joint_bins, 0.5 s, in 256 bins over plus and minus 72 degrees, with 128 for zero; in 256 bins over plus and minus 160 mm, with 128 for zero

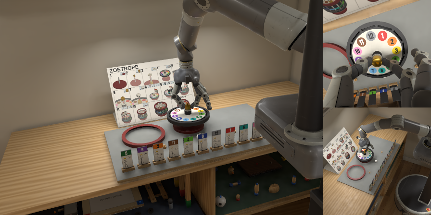R joints -46 58 -38 83 24 62 82, 649 241 885, 0 0 -100, -20 -98 0, 20, tips 0 -23 175, 30 94 176, 0 20 177, -30 94 177. Torso joints 812. Base. Camera -548 529 1414, 91 -13 -40, -17 -98 -7

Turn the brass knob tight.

118 136 110 128 144 138 197 21 128 105 138 128 128 128 128 160 145 128 128 128 128 128 128 128
